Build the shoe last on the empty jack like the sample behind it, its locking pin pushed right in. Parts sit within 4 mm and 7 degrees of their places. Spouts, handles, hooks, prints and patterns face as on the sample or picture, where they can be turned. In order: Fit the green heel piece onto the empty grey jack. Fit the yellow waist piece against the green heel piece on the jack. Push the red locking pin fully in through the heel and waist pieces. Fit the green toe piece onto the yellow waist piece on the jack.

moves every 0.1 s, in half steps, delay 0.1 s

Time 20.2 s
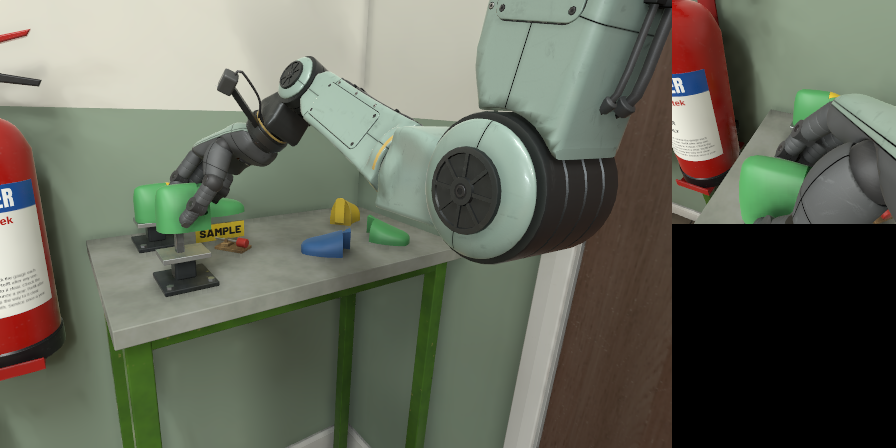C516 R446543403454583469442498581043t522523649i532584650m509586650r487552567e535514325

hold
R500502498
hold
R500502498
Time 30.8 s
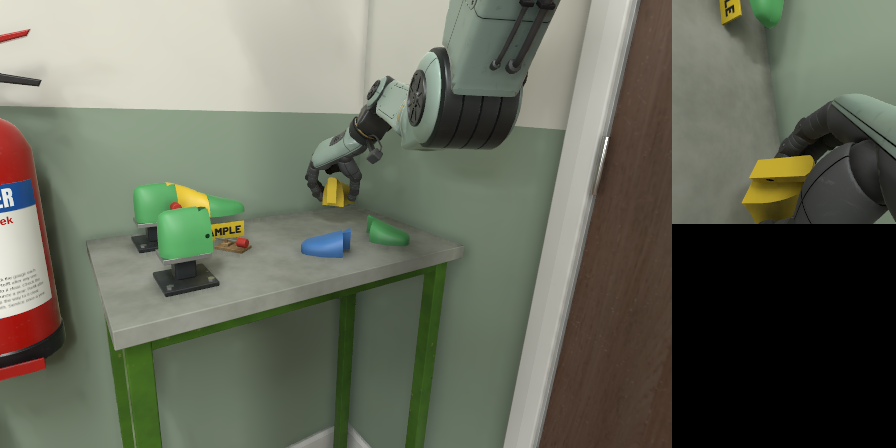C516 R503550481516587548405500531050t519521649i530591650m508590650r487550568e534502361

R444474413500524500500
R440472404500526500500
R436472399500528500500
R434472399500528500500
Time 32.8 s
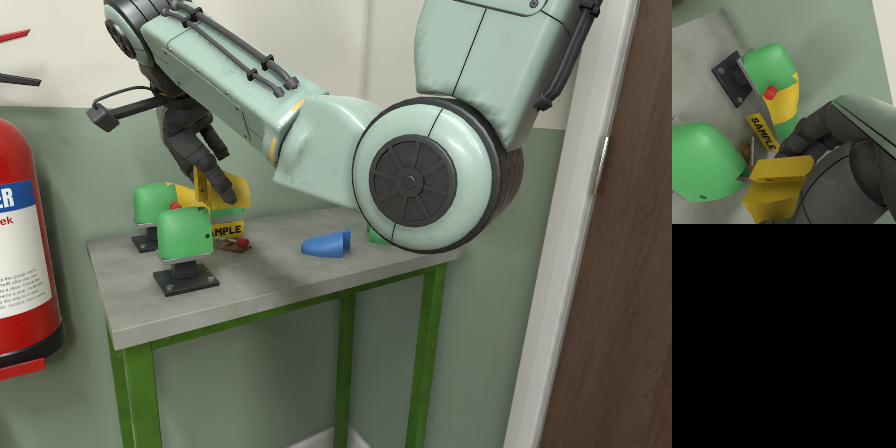C516 R459535409543586527446501584050t519521649i530590650m508590650r486552567e521512326

R502496498
R502502498
R500508500
R498510500
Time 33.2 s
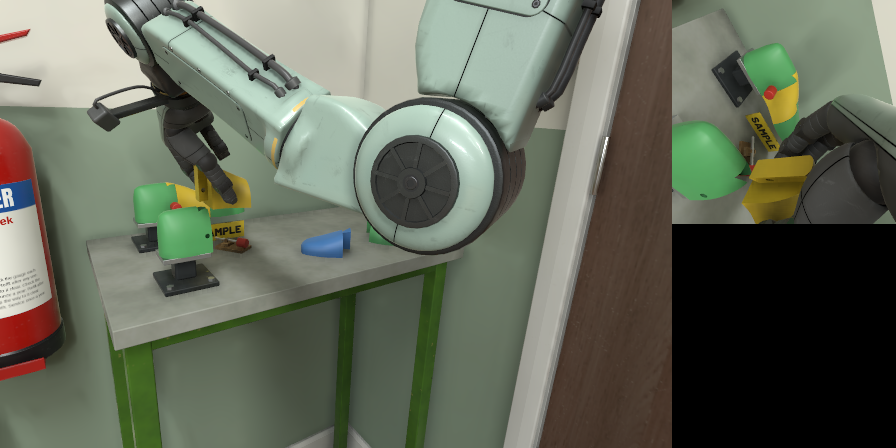C516 R459536409543586527446501584050t519521649i530590650m508590650r486552567e522512325

R498510498
R498510498
R498510498
R500510498
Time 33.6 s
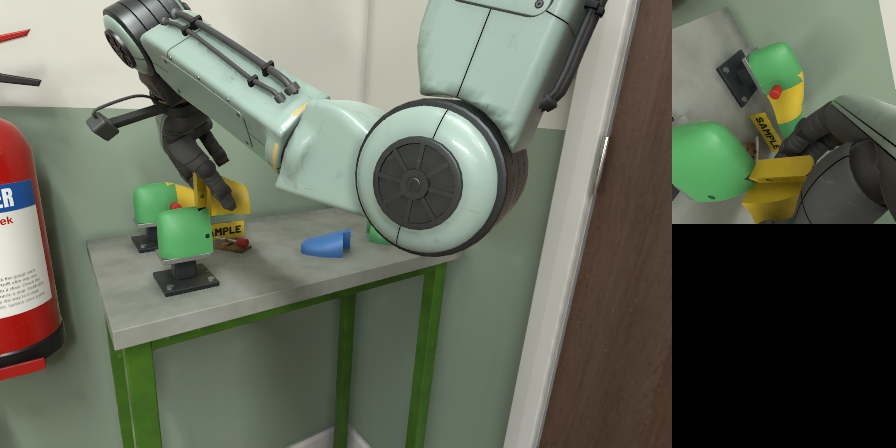C516 R458539408543586527446501584050t519521649i530590650m508590650r486552567e522512325

R500510500
hold
hold
hold
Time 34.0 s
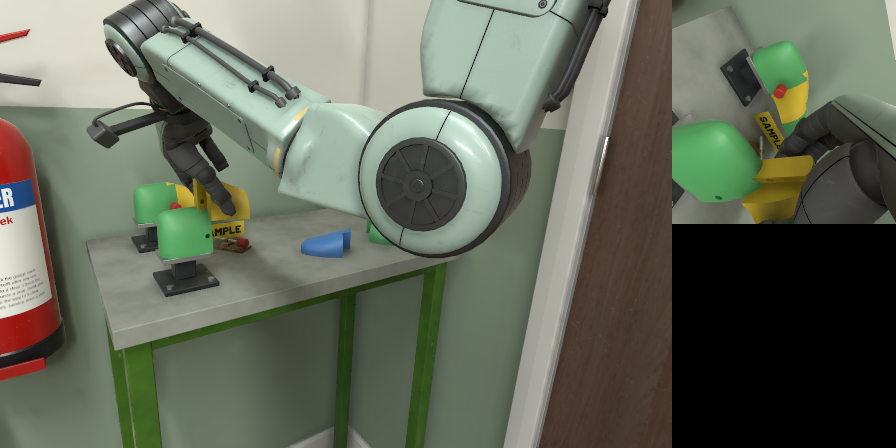C516 R458540408543586527446501584050t519521649i530590650m508590650r486552567e522512325

R500508500
R500516500
R500520500
R500520500
R500520500
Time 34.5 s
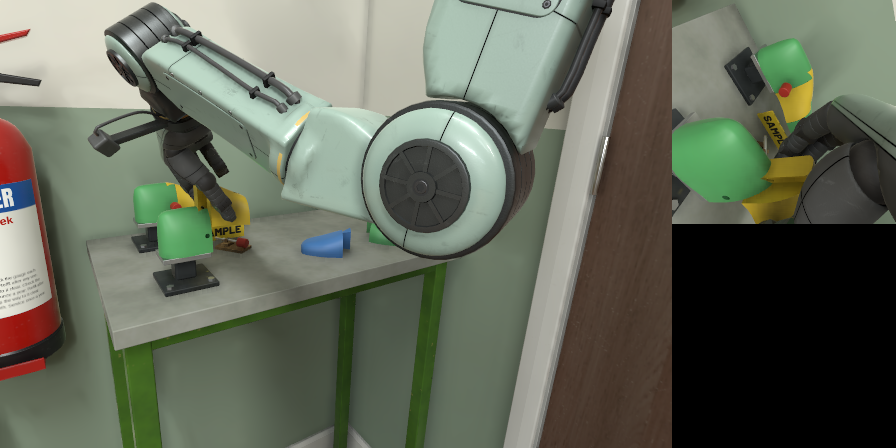C516 R458544408543586527446501584050t519521649i530590650m508590650r486552567e523513324

R500520500
R500518500
R500518500
R500520500
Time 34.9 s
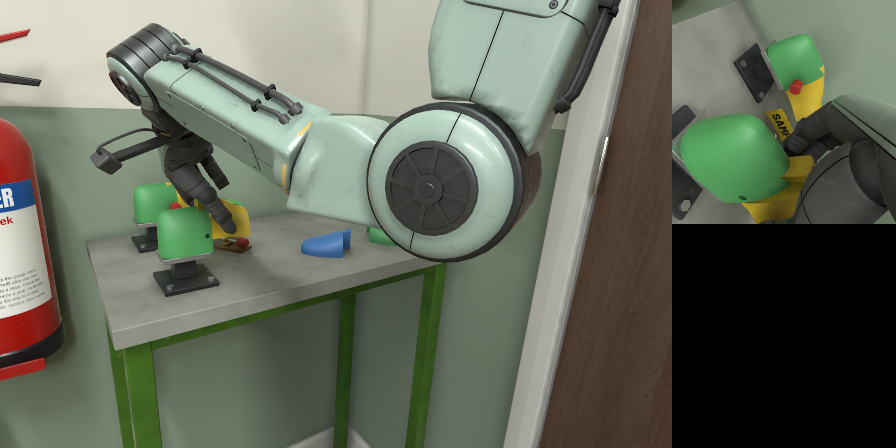C516 R458548408543586527446501584050t519521649i530590650m508590650r486552567e524513324

R500518500
R500512500
R500508500
R500506500
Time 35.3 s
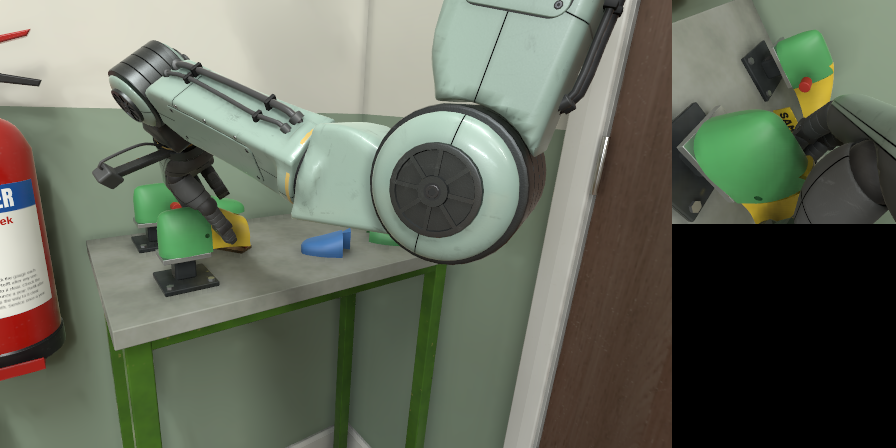C516 R458552408543586527446501584050t519521649i530590650m508590650r486552567e525513323

hold
hold
R500500500
hold
hold
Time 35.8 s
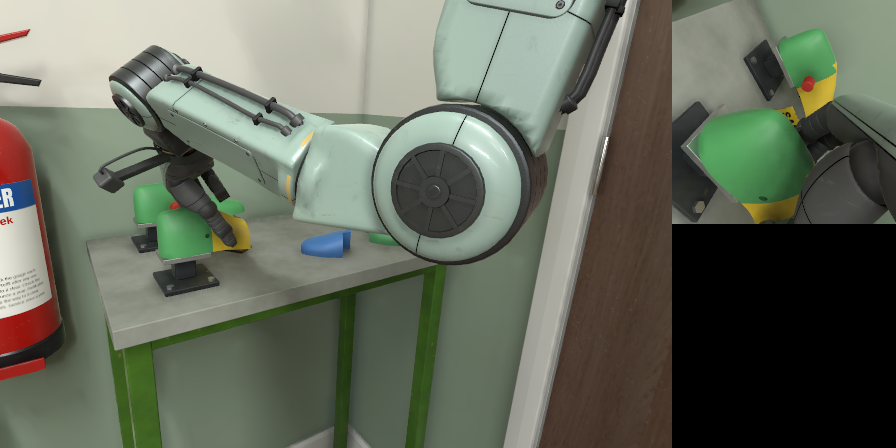C516 R458552408543586527446501584050t519521649i530590650m508590650r486552567e525513323

R500502500t501517497i500491499m500491498
Rt501500500i500499500m500499500
Rt500499500i500501500m500501500
hold
Ri500501500m500501500
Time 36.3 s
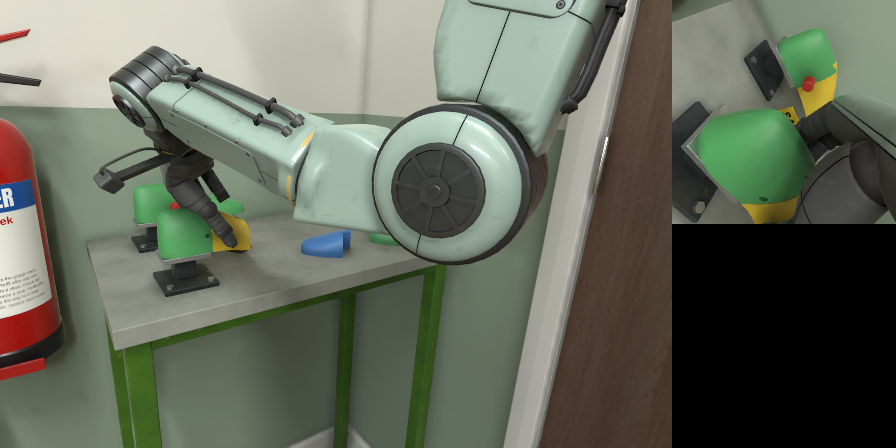C516 R458552408543586527446501584055t519519649i531592650m508592650r486552567e525513323

R500500498t501500500i500501500m500501500
R498490498t500496500i500505500m500505500r500500501
R496480497t501492500i500509500m500509500r500498505
R493468495t500494500r500499506
R491458493i500503500m500503500r500499506
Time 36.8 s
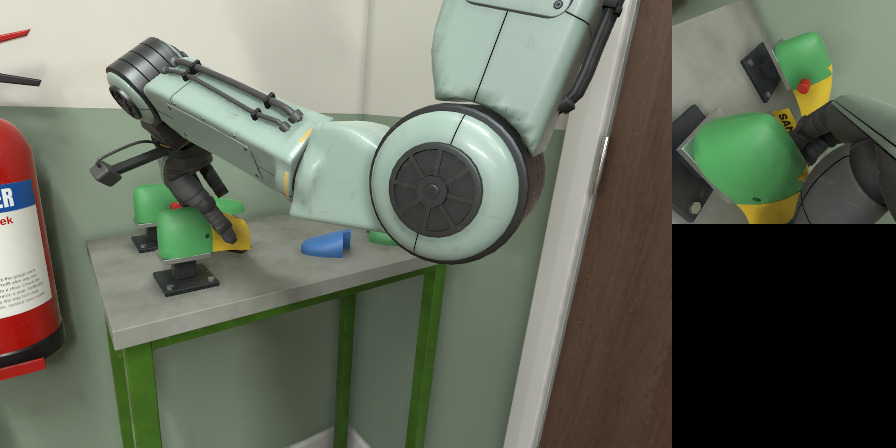C516 R457547407543586527446501584069t519512649i531601650m508600650r486551572e524513324

R489444494t500501500i500499500r501499506
R489436494t500501500r501499505
R493444495r501498505
R496458497r500499503
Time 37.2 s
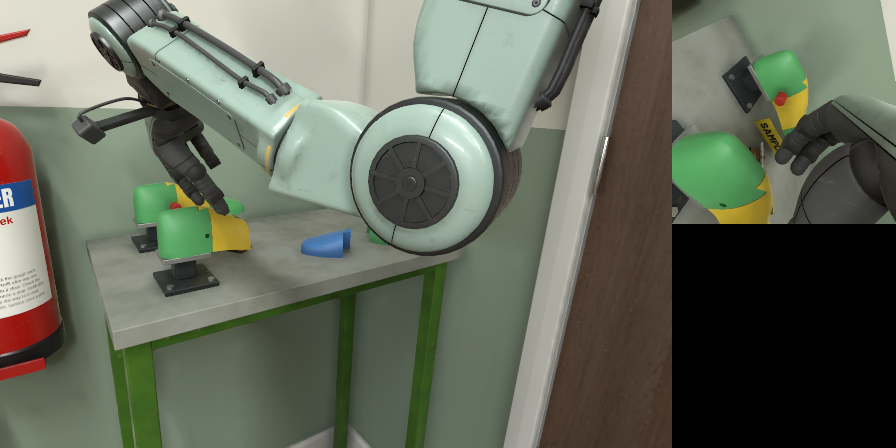C516 R455534406542586527446500584067t519513649i531599650m508600650r487549579e520512325

R498478500
R500494500
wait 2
Rt500499500i500501500m500499500
Rt500494501i497508501m499486495
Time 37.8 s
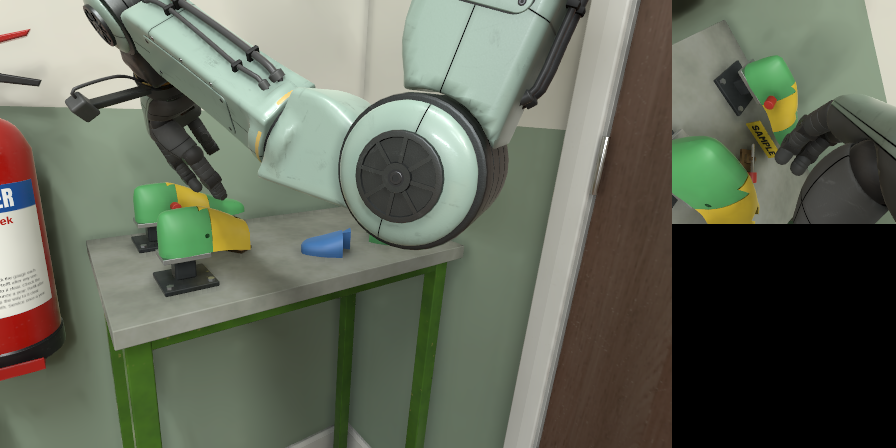C516 R455533406543586527446501584068t519513649i531600650m508599650r487549580e519512326

Rt500485501i494514501m498465477
Rt501481500i493520499m499458455
Rt501481498i493517497m501469452
Rt500488498i494511498
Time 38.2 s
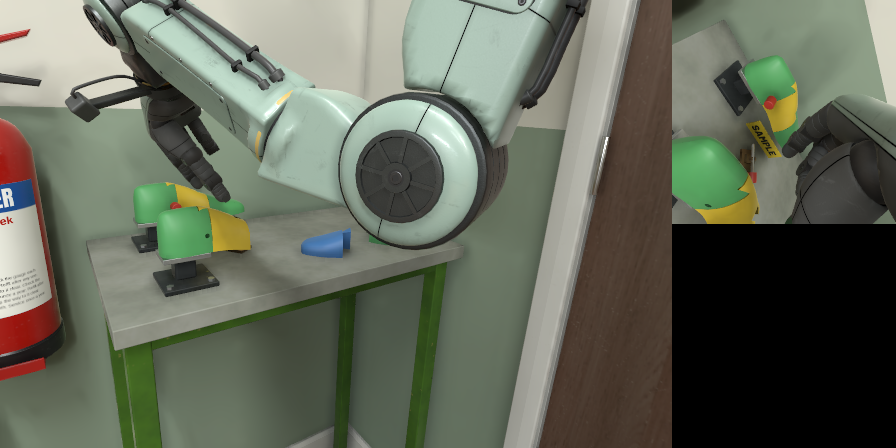C516 R455533406543586527446501584078t520491648i522622649m507553601r487549580e519512326

hold
Rm500499493
Rm500500495
hold
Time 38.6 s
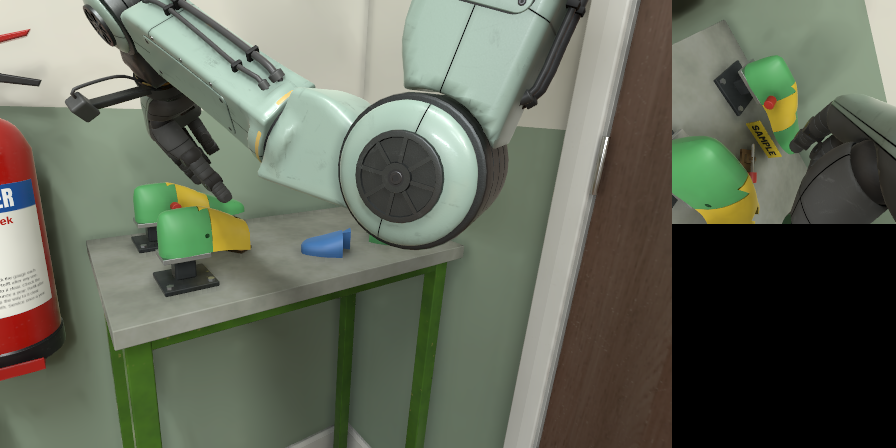C516 R455533406543586527446501584082t519487648i519625648m507552591r487549580e519512326

hold
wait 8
R508478513t500502501i500492502
R520458529t500505501i500488502
R535454550t500508501i500486501
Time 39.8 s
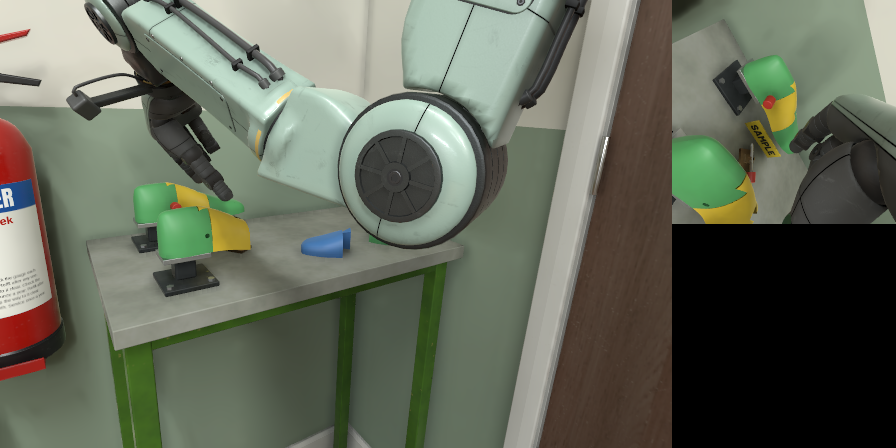C516 R457528409543586527446501584077t519489648i519618650m508552590r487549580e518511328

R547462568500504502500t500510501i500488500
R548490568492514515500t500510501i500490500
R540518557486526528500i500490496
R529532539485534534500t500504499i500489490
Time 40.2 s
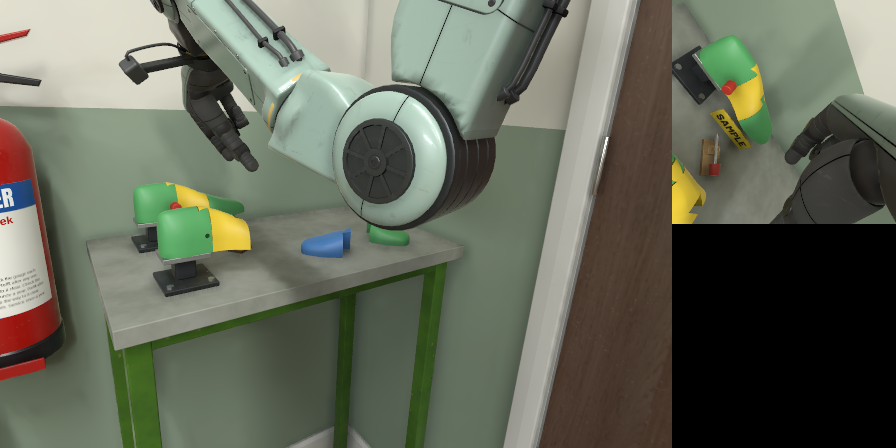C516 R467526423535592517455501589057t520502651i520602649m508552590r487549580e519510335

R521536523486536538500t500503498i502490485
R516540517488536541500t500506499i502491485
R514542512490536543500t500508499i502492490
R515542510493536544500t500509496i501496496
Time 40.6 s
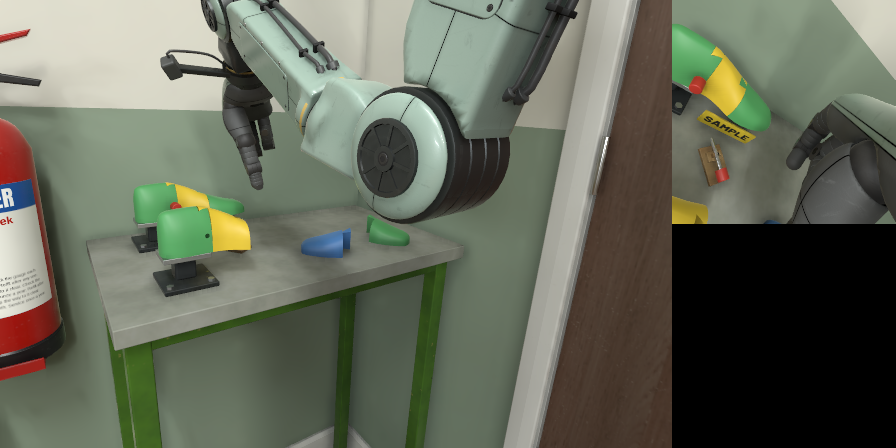C516 R469534426511599502478501598046t520506649i522590633m508552590r487549580e524511335

R515542508498536542500t501510488i501497499
R515544506500536542500t502511482i500499500
R513544506504534543500t502511484
R512544504506534541500t500506496i500498499m500500499
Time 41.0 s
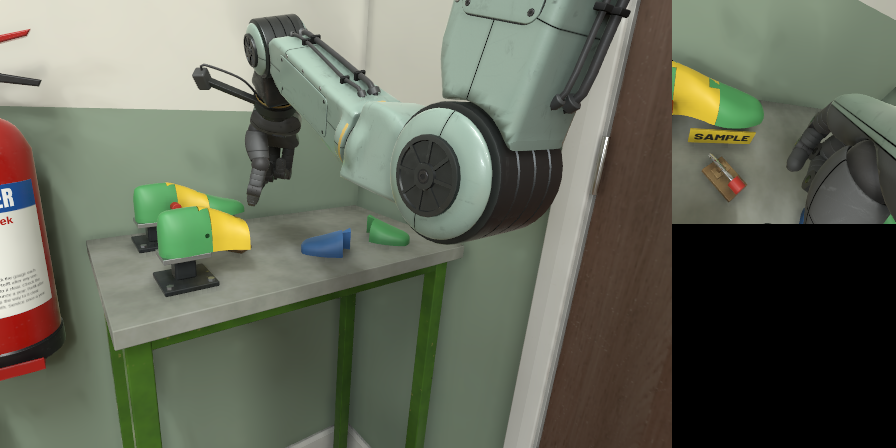C516 R471545428474597502509500600028t522522632i522586630m508552590r487549580e532514327

R512542504508534540500t499505504i501492498m500500497r500500498
R510538503509530534500t500499498i500501500m500501500r500500501
R508532501510524528500t501501496i500502501r500500501
R506524501509518522500t501500495m500500501r500500501
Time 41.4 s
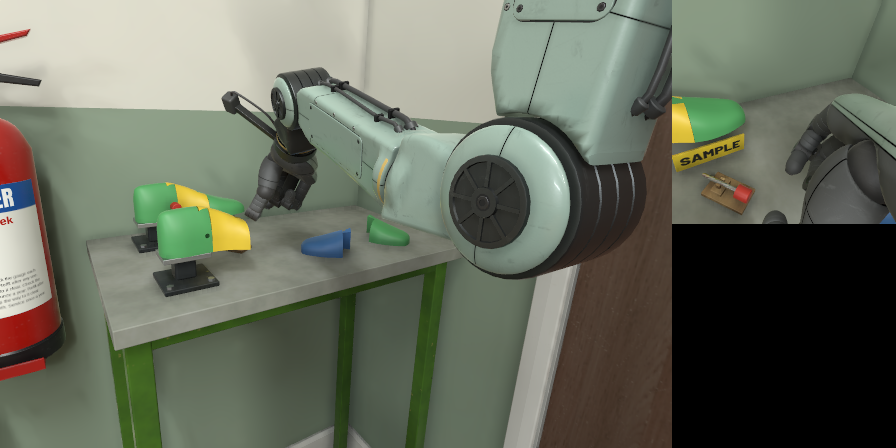C516 R472552430451586516531500595025t522525630i523585630m508553589r487548580e538515317

R504518499506514515500t500499500i500499500
R502508500503508507500t500501499i499501500
hold
Ri500501500
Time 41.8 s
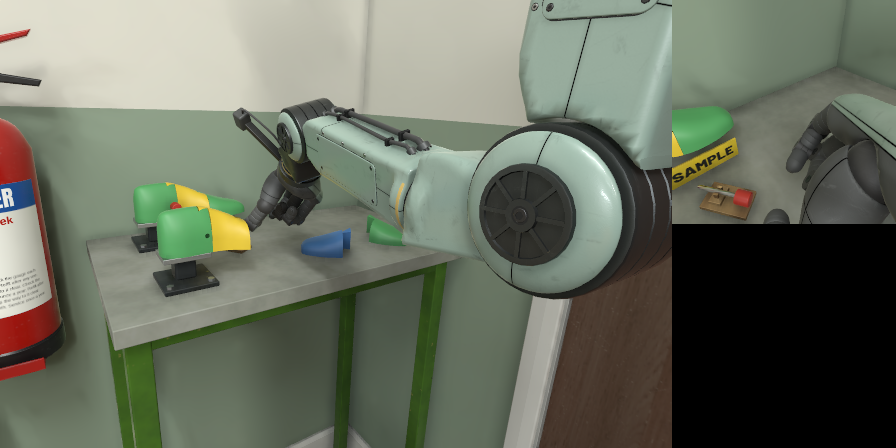C516 R472555430447582522538500593024t522525629i522585630m508552589r487549580e540515315

R500500500500500500500
R498502502t500502500i500498500
R482512513t500505500i500495500
R466522525500502500500
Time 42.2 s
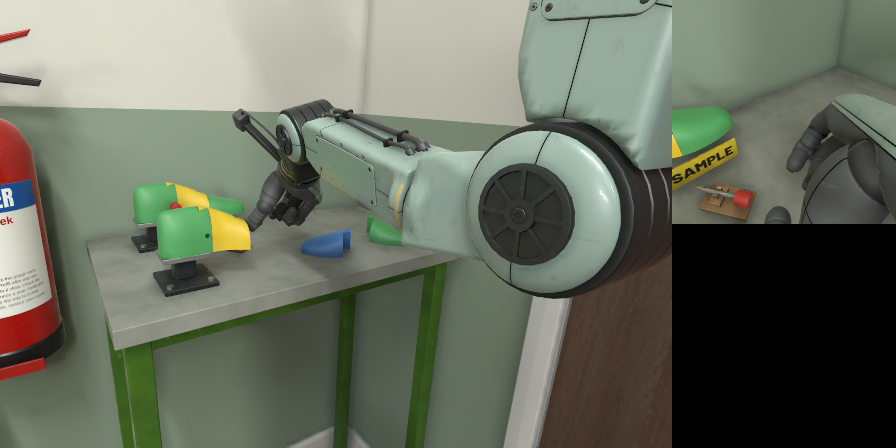C516 R470557432447582522538500593019t522529629i523583630m508552589r487549580e539515317

R457534532i500496500
R459544530500502500500t500502500
R471542520i500498500
R483536508t500498500
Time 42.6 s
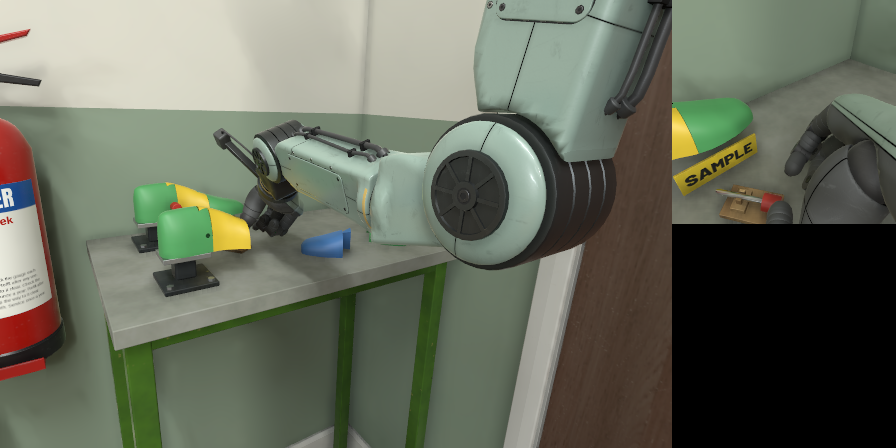C516 R462565437447582522539500592015t522532629i523580631m508552589r487549580e533514324

R491528503t501503499i501494498m500500498r500500498
R496522501t500501500i500499500m500500501r500499500
R498512502t500503499i500498499m501500500r500500499
R498504500t500500501i499503501m500500501r500500501
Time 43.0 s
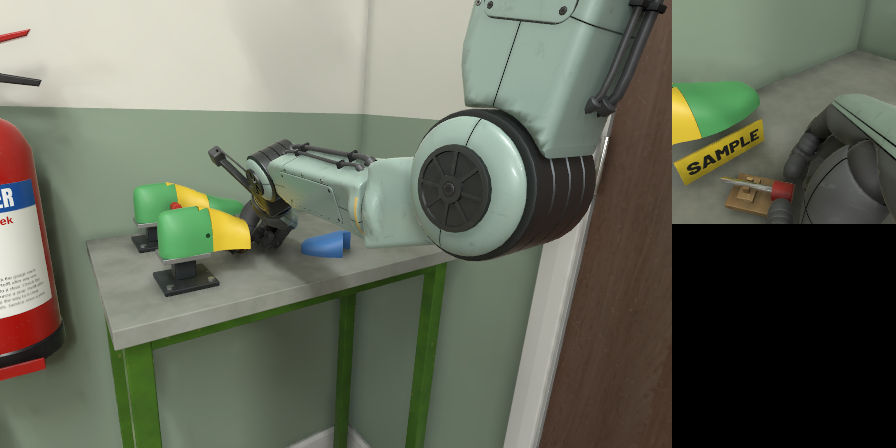C516 R461570438447582522539500592012t522534628i523578630m508552589r487548579e532514326

Rt500499501
Ri500502501
hold
Rt500501500i500498500
Rt500504500i500495500
hold
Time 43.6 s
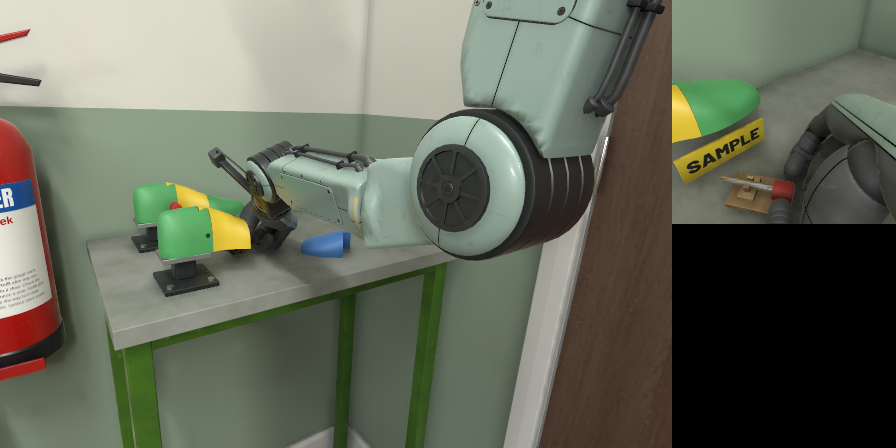C516 R461570438447582522539500592011t522535629i523578631m508552589r487548580e532514326

R500500500t501504500i501495500
Ri501495500
Rt500501500i501495500
Rt500499500i500498500
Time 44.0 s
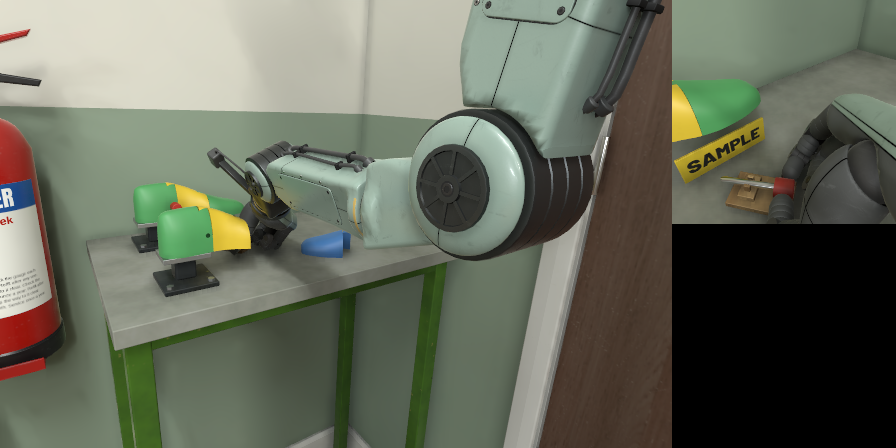C516 R461570438447582522539500592005t523538629i524573631m508552589r487548580e532514326

Rt500501498i500497498m500500499r500500499
Rt501506496i501494496m500500497r500500496
Rt501508496i501492496m500500496
Ri502492496m500500496r500500496
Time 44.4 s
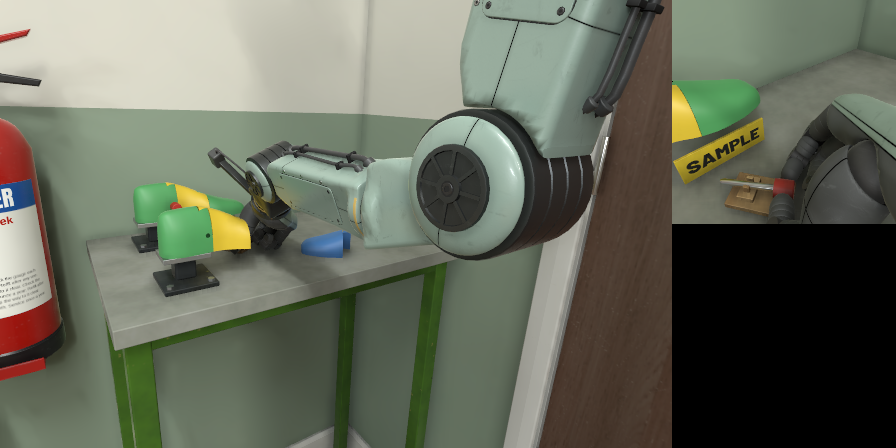C516 R461570438447582522539500592003t522539628i524571630m508552586r487548576e532514326

Rt501507497m500500496r500500497
Rt501510496i502490496m500500496r500500497
Rm500500496r500500497
Rt501511496m500500496r500501497
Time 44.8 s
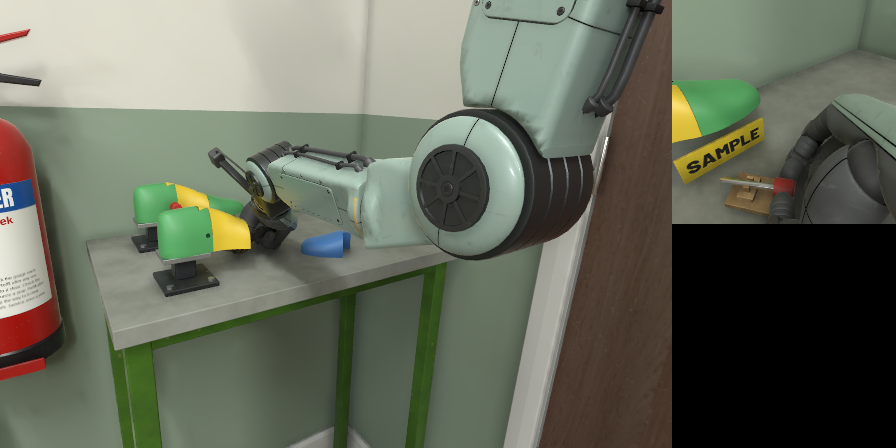C516 R461570438447582522539500592003t522539628i525570630m508552581r487548573e532514326

R500496500
R500476500t501511495m500500497r500501497
R500454498500504498500
R502432488500510498500m500501498r500501498
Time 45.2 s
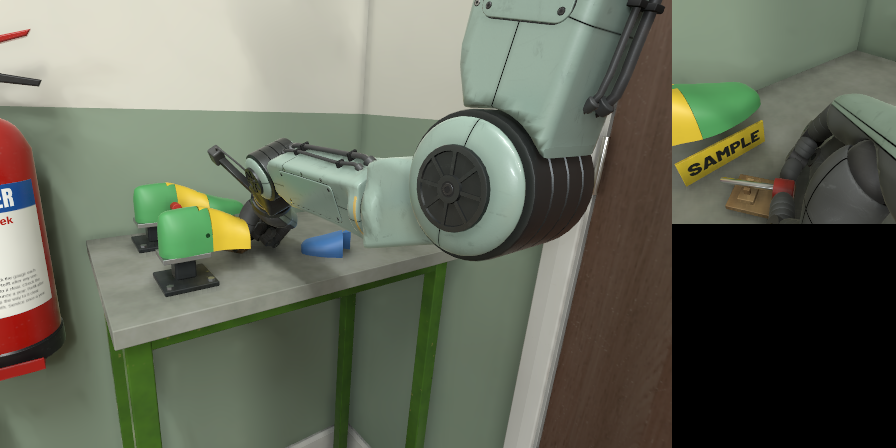C516 R461566438447582523539500592003t522539629i525570630m508552578r487550570e532514325

R502416476500516500500
R502408458500520500500m500502499r500502499
R504406444500524500500
R509418427498526500500
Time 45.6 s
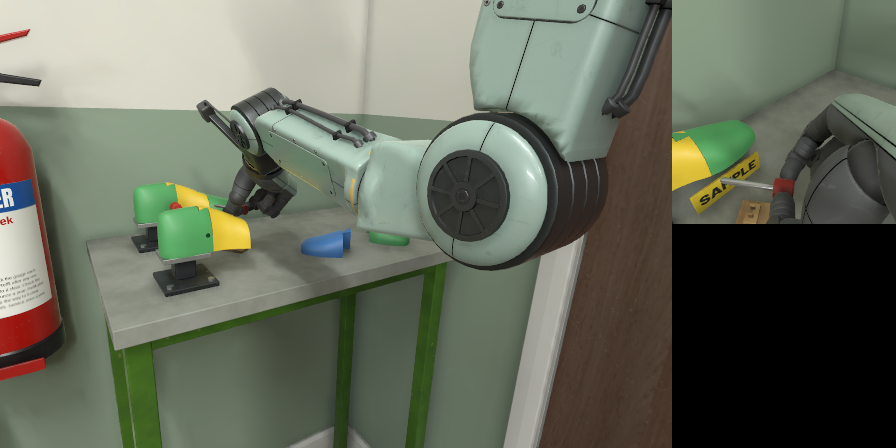C516 R462547431451582530551500586003t522539629i525570630m508554576r487551568e534514321

R511436411498526500500
R513462397498526500500
R515488389498526498500
R515510387498526498500
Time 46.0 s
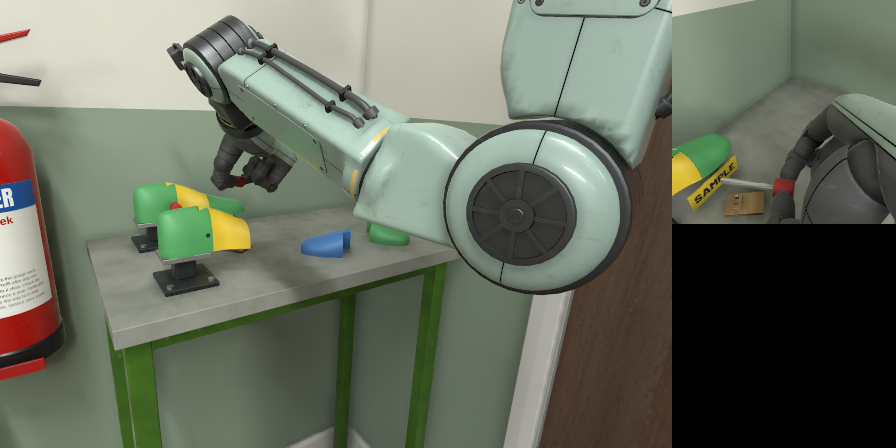C516 R465535411458582538567500574004t522539629i525570630m508554576r487552568e539515314

R512526393498526500500
R509540410498524500500
R508554430498520500500
R502558458498514500500
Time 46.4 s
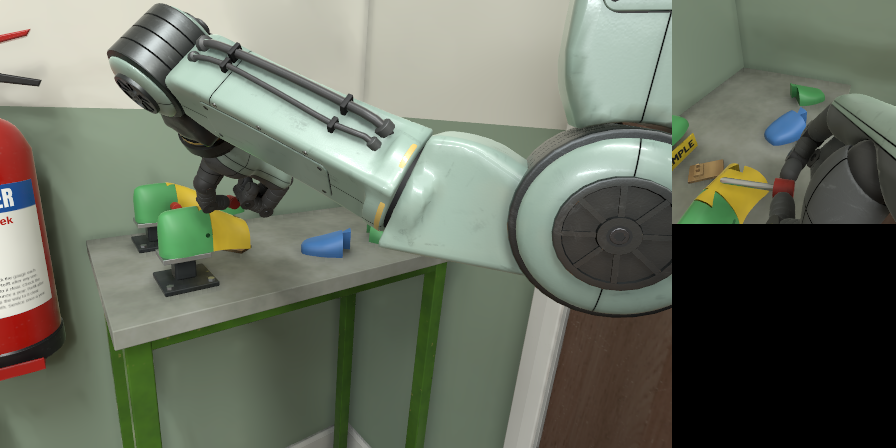C516 R468542390466582546580500560004t522539629i525570630m508554576r487552568e544515312

R496556483498510500500
R492544499
R491532503
R495516503498500500500
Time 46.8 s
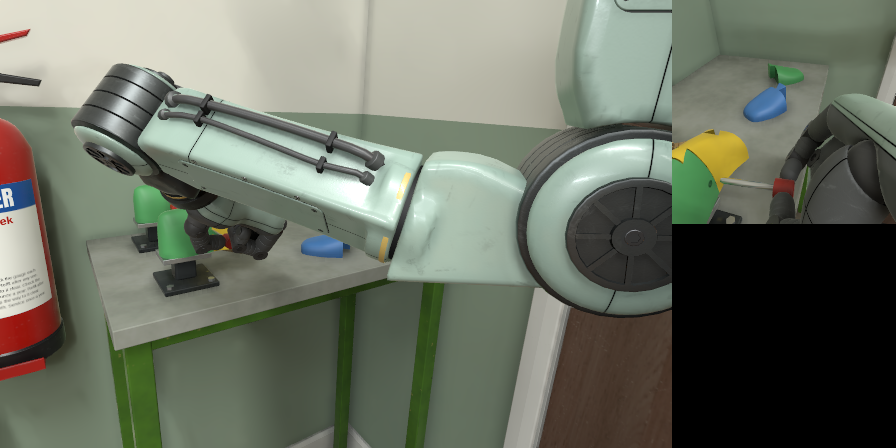C516 R467553387469582548584500555004t522539629i525570630m508554576r487552568e542515312

hold
hold
R502500500
hold
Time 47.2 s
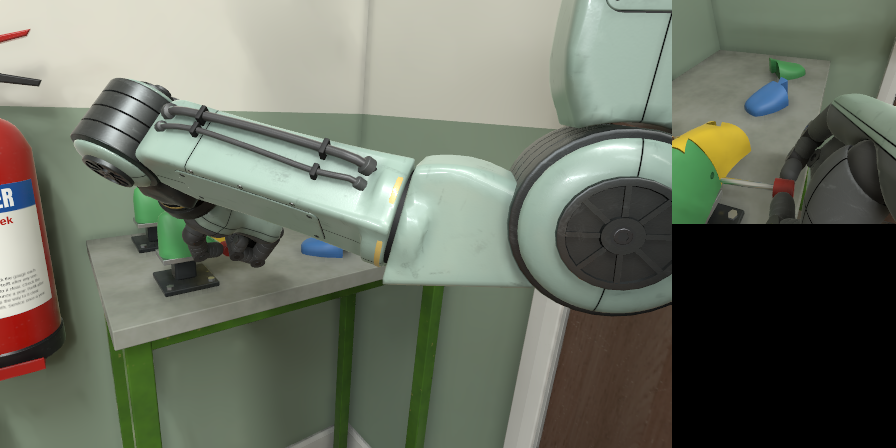C516 R467554387469582547584500555004t522539629i525570630m508554576r487552568e542515312

hold
R497500504500502500500
R495500507
R495500509
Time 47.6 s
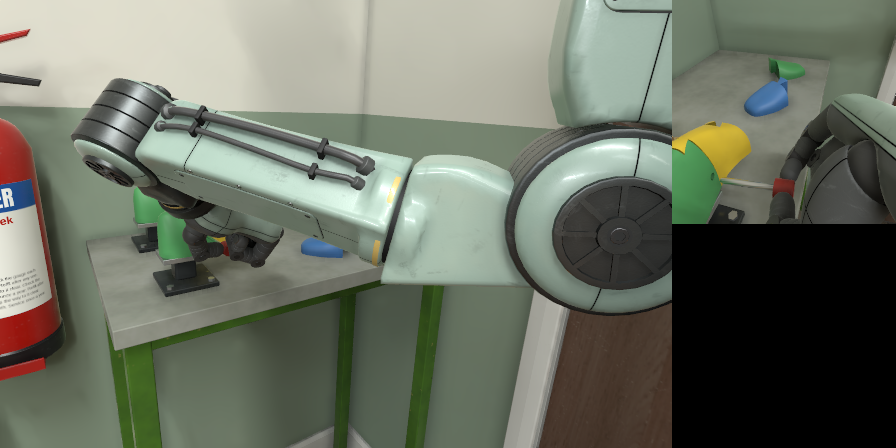C516 R466554388469582548584500554004t522539629i525570630m508554576r487552568e541515313

R495500507500502498500t502511495
R495500509
R494500511
R499502508
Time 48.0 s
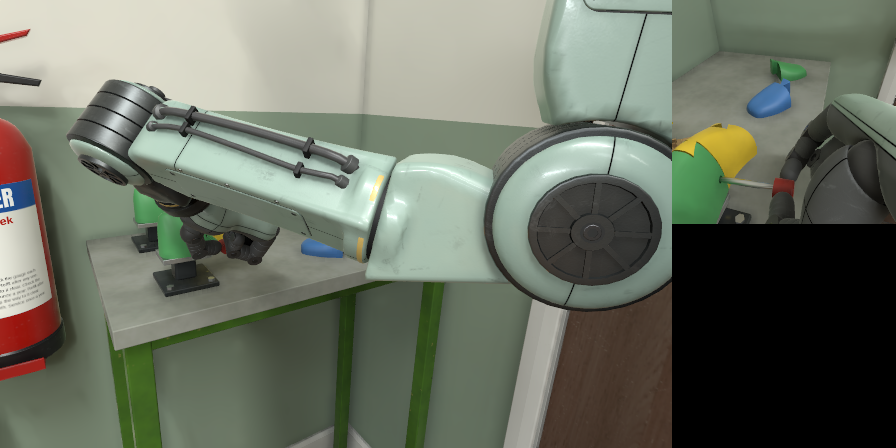C516 R466554390470583548585500553004t523540629i525570630m508554576r487552568e539515314

R501504504
R500502502
R498500502
hold
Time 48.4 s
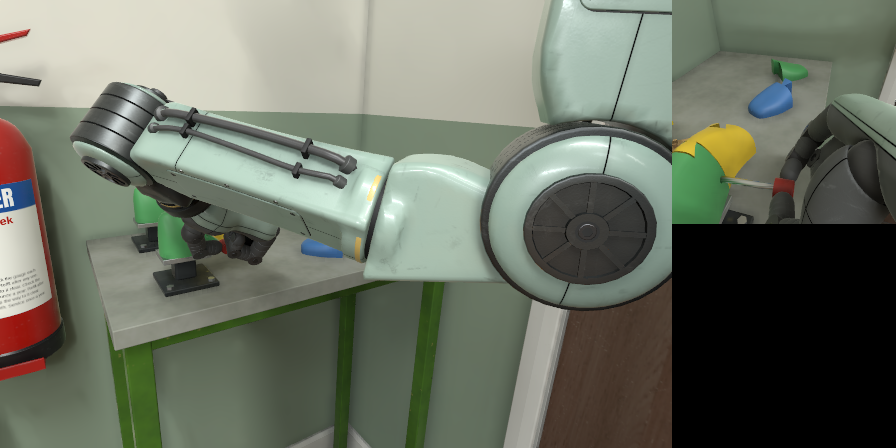C516 R466554390470583548585500553004t522540628i525570630m508554576r487552568e539515314

R498498502
R501498496
R505500491
R507500491
hold
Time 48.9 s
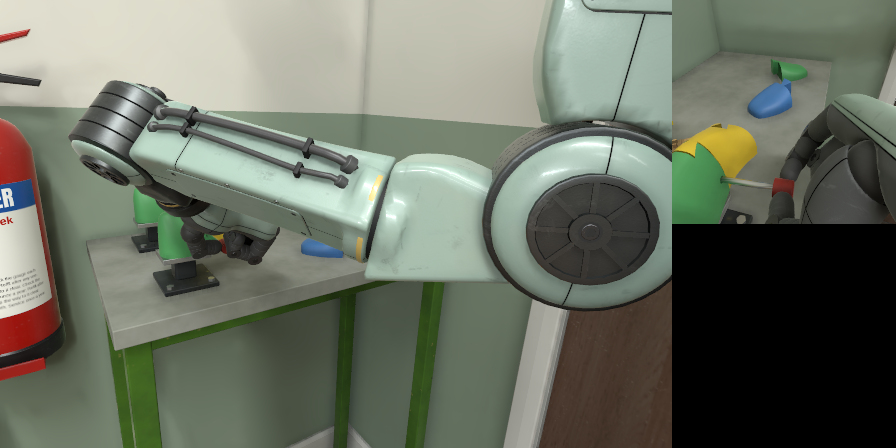C516 R466554389470583548585500553004t523539629i525570630m508554576r487552568e540515313

hold
hold
R502500500t503516492i502486493
R500500502t503518490i502484491
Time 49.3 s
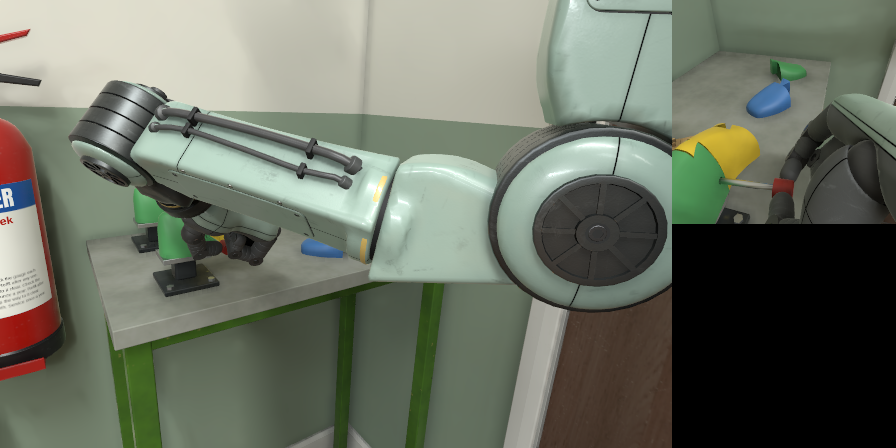C516 R466554389470583548585499553004t523539629i525570630m508554576r487552568e540515313

R499500504t503520490i503482491
R497498506i501482490
R493498505i497481488
R495500505
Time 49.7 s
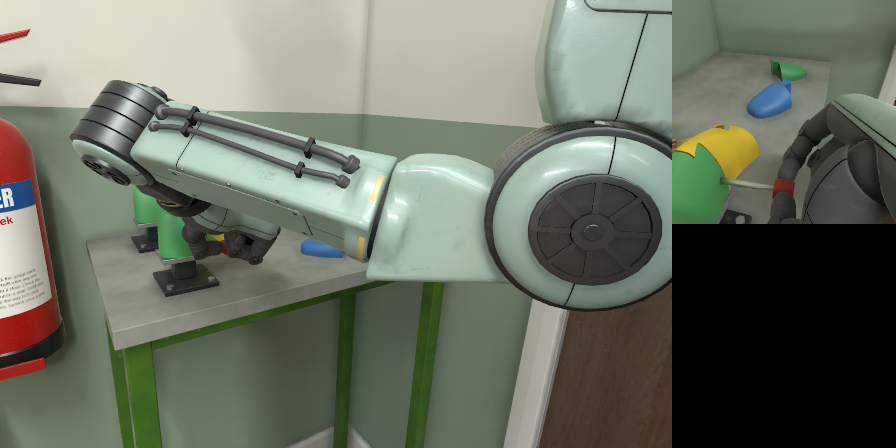C516 R465554390470583548585500553003t522540629i526569631m508554576r487552568e539515313

R497500506t506520490i503482489
R495500505
R495500505
R495502507
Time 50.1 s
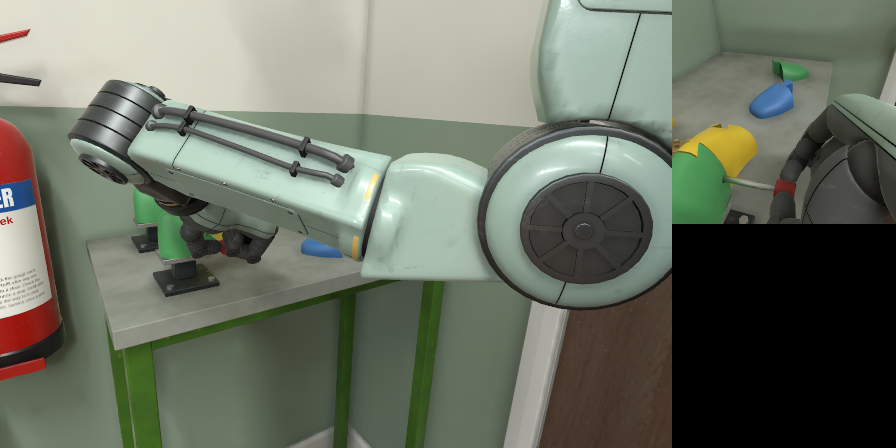C516 R465554390470583548585499553003t522540629i524569631m508554576r487552568e538515314

R492502511
R492500515
R490500515
R490500515
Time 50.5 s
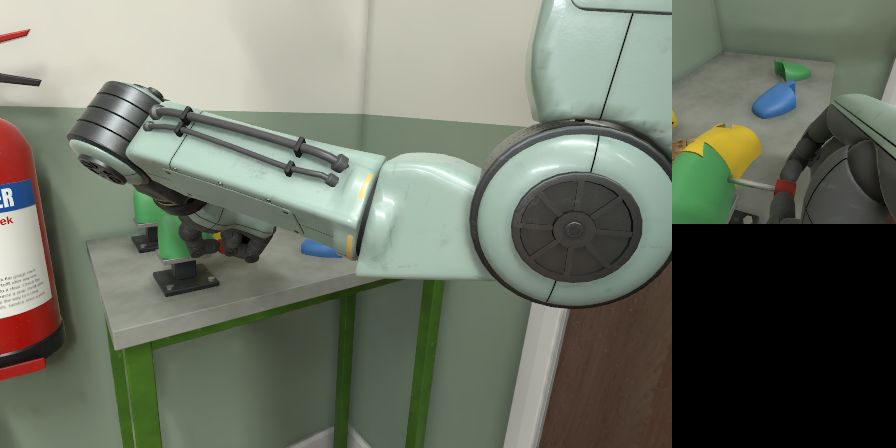C516 R464554392470583548584499554003t522540629i524569631m508554576r487552568e537515314

R489500517
R489500517
R490500515
R490500515
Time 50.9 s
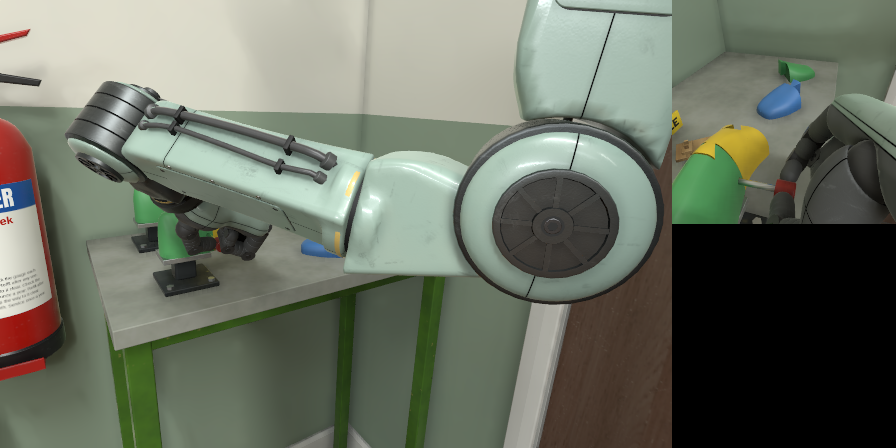C516 R462554394470583548585499553003t522540629i524569631m508554576r487552568e535515315

R490500515
R490500515
R489500517
R489500517
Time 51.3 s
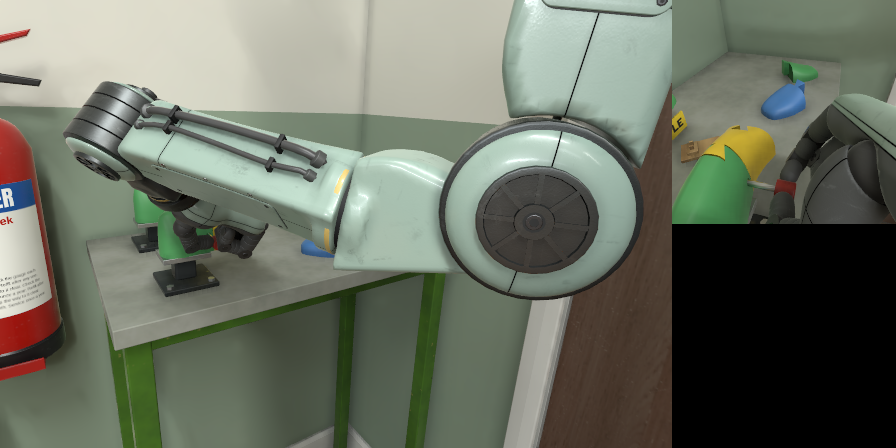C516 R461554396470583548585499553003t522540629i524569631m508554576r487552568e533515316

R490500515
R490500515
R489500517
R487500516
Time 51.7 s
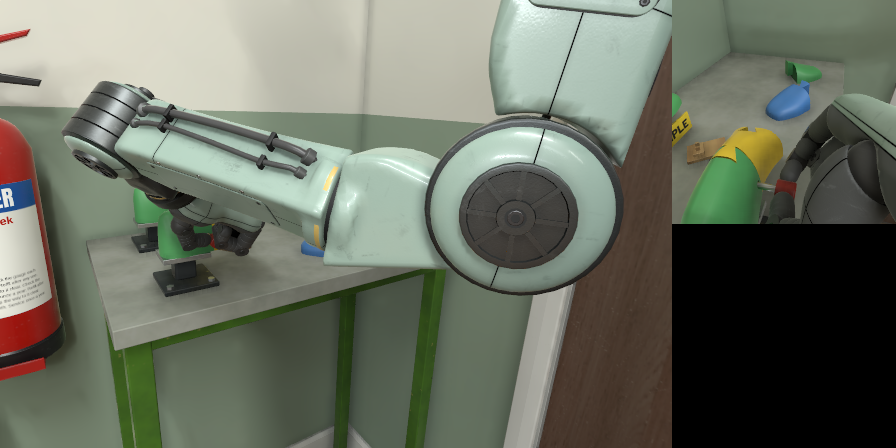C516 R459554397470583548585499553003t522540629i524569631m508554576r487552568e531514317

R487500516
R487502516
R490502515
hold
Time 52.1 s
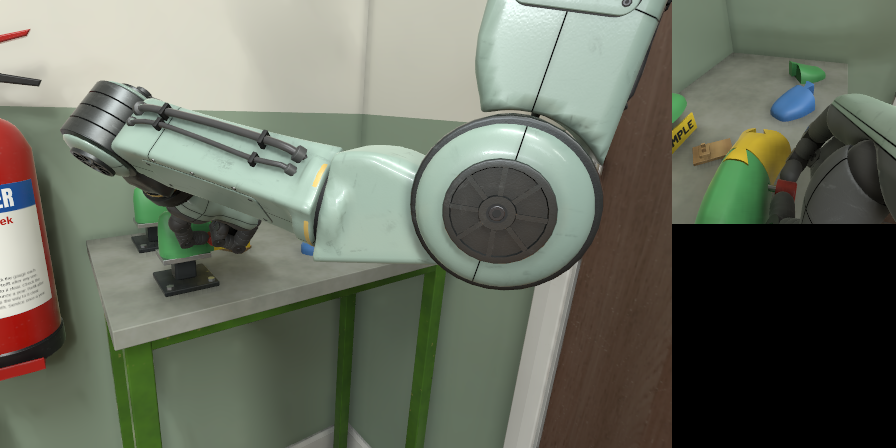C516 R458554399470583548585499553003t522540629i524569631m508554576r487552568e529514318

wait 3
R495502509
hold
R493500509
R491500509
R491502509
